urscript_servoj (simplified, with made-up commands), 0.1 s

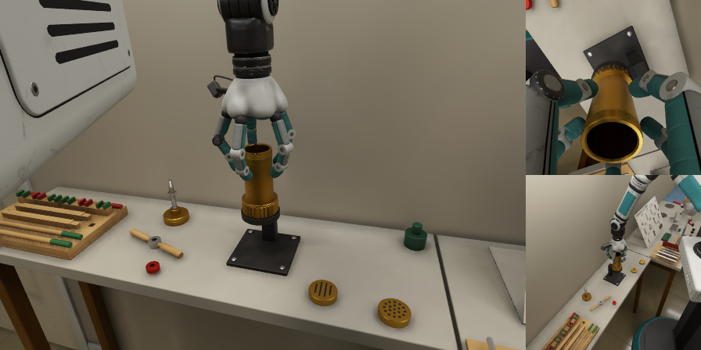R joints 26 43 114 0 23 79, 478 -208 200, 0 0 -100, -25 -97 0, 61, tips 0 -38 146, 37 -12 147, 23 31 147, -23 32 147, -37 -12 147. Torso joints 910. Base. Camera -67 -163 433, 90 -9 -42, -12 -99 -5
servoj([0.4607, 0.7525, 1.9825, -0.0056, 0.4045, 1.3728])
rq_move(156)
set_thumb([0.000, -0.038, 0.146])
set_index([0.037, -0.012, 0.147])
set_middle([0.023, 0.031, 0.147])
set_ring([-0.023, 0.032, 0.147])
set_little([-0.037, -0.012, 0.147])
set_torso([0.910])
set_base([0.000, 0.000, 0.0000])

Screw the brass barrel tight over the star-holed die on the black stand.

servoj([0.4623, 0.7518, 1.9843, -0.0059, 0.4033, 0.9436])
set_thumb([0.000, -0.039, 0.146])
set_index([0.037, -0.012, 0.146])
set_middle([0.022, 0.030, 0.147])
set_ring([-0.023, 0.031, 0.147])
set_little([-0.038, -0.012, 0.147])
set_base([0.000, 0.000, 0.0002])
